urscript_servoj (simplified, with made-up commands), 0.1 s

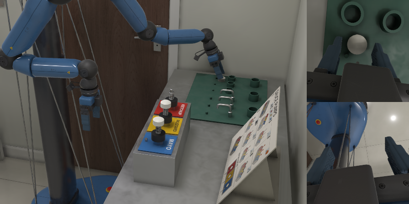R joints -1 -46 140 0 -93 1, 162 -215 92, 0 0 -100, 0 -100 0, 94. L joints 32 27 60 14 -67 -35, 607 483 45, 41 0 -91, -1 -100 0, 56. Torso joints 786. Base. Camera 736 -1519 925, -21 86 -47, 97 24 1
right: servoj([-0.0170, -0.8111, 2.4412, -0.0023, -1.6290, 0.0218])
right: rq_move(0)
left: servoj([0.5528, 0.4686, 1.0462, 0.2404, -1.1622, -0.6162])
left: rq_move(103)
set_torso([0.786])
set_base([0.000, 0.000, 0.0000])

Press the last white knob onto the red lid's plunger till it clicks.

right: servoj([-0.0171, -0.8123, 2.4415, -0.0025, -1.6280, 0.0220])
left: servoj([0.5454, 0.5017, 0.9464, 0.2447, -1.0951, -0.6264])
left: rq_move(211)
set_base([0.000, 0.000, -0.0001])
